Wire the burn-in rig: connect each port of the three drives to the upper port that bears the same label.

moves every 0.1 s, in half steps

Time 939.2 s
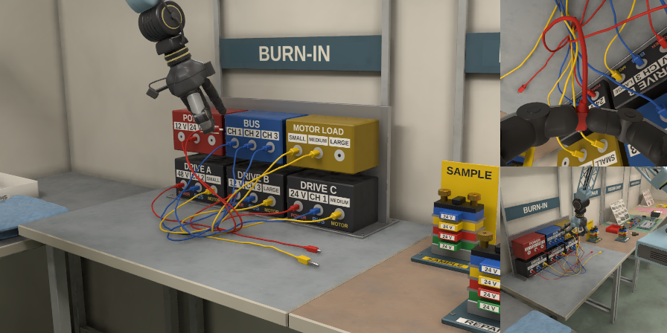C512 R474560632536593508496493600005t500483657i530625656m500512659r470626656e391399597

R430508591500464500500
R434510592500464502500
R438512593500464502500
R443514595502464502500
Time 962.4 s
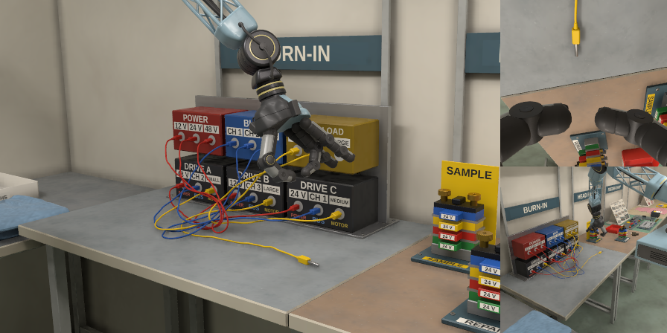C512 R525581574528592474581492558020t500477658i530623658m500520660r470623659e422433599

R505610489500504500500
R500608500e526582513
R500600502
R500586502
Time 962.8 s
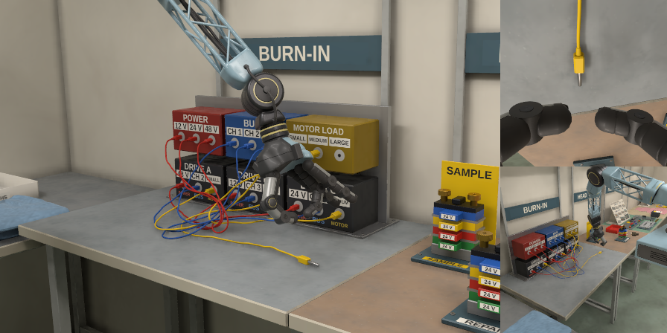C512 R525602574527592474582492557020t500477658i530623658m500520660r470623659e428450601

R500570500
R498554498
R498538500
R500520500
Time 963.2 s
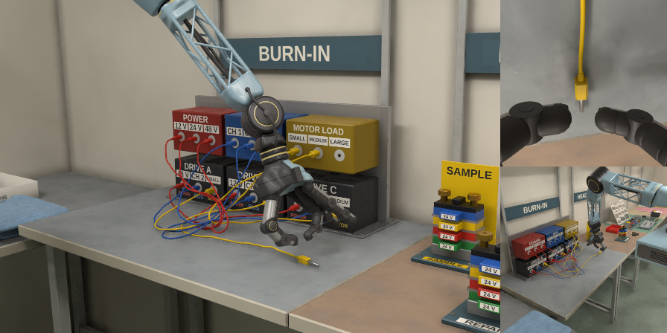C512 R525612574528592474582492557020t500477658i530623658m500520660r470623659e431460601

hold
hold
hold
hold
R500512500500496498500
